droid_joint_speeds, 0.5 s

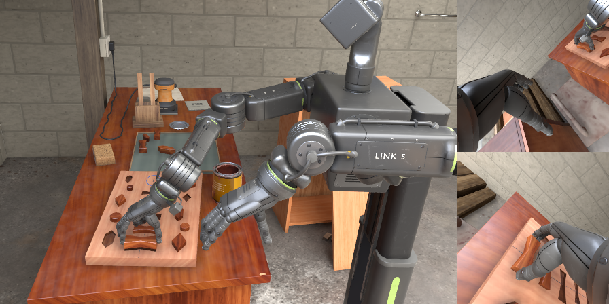R joints 83 -14 -98 59 51 -74 82, 562 178 58, -1 0 -100, 100 0 -1, 71, tips 13 -1 104, 20 83 105, 5 83 105, -8 36 47, -18 35 43. L joints 47 127 -39 124 112 -50 9, 353 447 271, 0 0 -100, -100 0 0, 81, tips 13 10 103, 18 -89 104, 3 -90 105, -11 -90 102, -24 -88 86. Torso joints 787. Base. Camera 393 1040 720, -3 -90 -44, -100 1 4

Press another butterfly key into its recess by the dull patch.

[-0.01, -0.01, 0.00, -0.02, -0.01, 0.01, -0.01, 0.30, 0.000, 0.000, 0.000, 0.000, 0.000, 0.000, 0.000, 0.000, 0.000, 0.000, 0.000, 0.000, 0.000, 0.000, 0.000, 0.00, 0.00, 0.00, 0.00, 0.00, 0.00, 0.00, 0.00, 0.000, 0.000, 0.000, 0.000, 0.000, 0.000, 0.000, 0.000, 0.000, 0.000, 0.000, 0.000, 0.000, 0.000, 0.000, 0.000, 0.000, 0.000, 0.000]
